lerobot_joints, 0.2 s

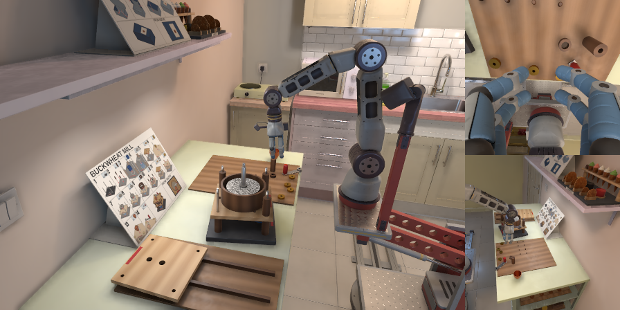R joints -5 4 119 0 65 90, 673 36 158, -14 -1 -99, 8 -100 -1, 33, tips 18 -24 147, 18 25 147, -18 25 147, -18 -25 147. Torso joints 338. Base. Camera 554 1312 746, 22 -88 -43, -97 -25 1
{"j1.pos": -5.4, "j2.pos": 3.9, "j3.pos": 119.2, "j4.pos": 0.5, "j5.pos": 65.2, "j6.pos": 90.3, "grip.pos": 26, "thumb_x.pos": 18.4, "thumb_y.pos": -24.5, "thumb_z.pos": 146.7, "index_x.pos": 18.4, "index_y.pos": 24.9, "index_z.pos": 146.8, "middle_x.pos": -18.4, "middle_y.pos": 24.7, "middle_z.pos": 146.6, "ring_x.pos": -18.4, "ring_y.pos": -24.7, "ring_z.pos": 146.8, "t1.pos": 337.6, "forward.pos": 0.0, "left.pos": 0.0, "turn_left.pos": 0.0}

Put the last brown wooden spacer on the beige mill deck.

{"j1.pos": 2.9, "j2.pos": 6.1, "j3.pos": 120.9, "j4.pos": -1.3, "j5.pos": 61.1, "j6.pos": 82.5, "grip.pos": 27, "thumb_x.pos": 18.4, "thumb_y.pos": -24.8, "thumb_z.pos": 146.7, "index_x.pos": 18.4, "index_y.pos": 25.1, "index_z.pos": 146.8, "middle_x.pos": -18.4, "middle_y.pos": 24.1, "middle_z.pos": 146.9, "ring_x.pos": -18.4, "ring_y.pos": -24.0, "ring_z.pos": 146.8, "t1.pos": 337.6, "forward.pos": 0.0, "left.pos": 0.1, "turn_left.pos": 0.0}
